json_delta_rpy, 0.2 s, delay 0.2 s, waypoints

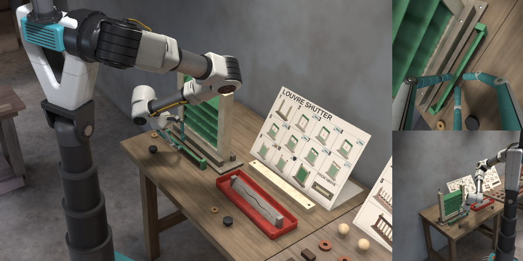R 461 -90 65, 46 -21 -87, -79 35 -50, 25, tips 0 -19 199, 16 10 199, -17 9 200. Base. Camera -870 -965 1206, 71 42 -56, 52 -86 0

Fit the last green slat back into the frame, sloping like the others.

{"arm": {"position": {"x": 19.6, "y": -9.2, "z": -38.0}, "rotation": {"roll": 0.3, "pitch": 0.5, "yaw": 0.7}, "grip": 0.15, "thumb": {"thumb_x": 0.0, "thumb_y": -0.2, "thumb_z": 0.1}, "index": {"index_x": 0.4, "index_y": 0.1, "index_z": 0.1}, "middle": {"middle_x": -0.4, "middle_y": 0.1, "middle_z": 0.1}}, "base": {"forward": 0.0, "left": -0.3, "turn_left": 0.0}}
